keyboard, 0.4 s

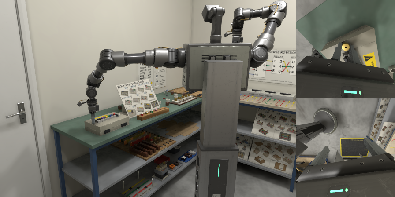R 657 103 1726, 0 100 0, 44 0 90, 110. L -390 549 1486, 0 100 0, -19 0 98, 23. Base. Camera 635, 0 25 97, 100 1 0

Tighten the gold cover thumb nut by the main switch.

L> w1 e38 x23
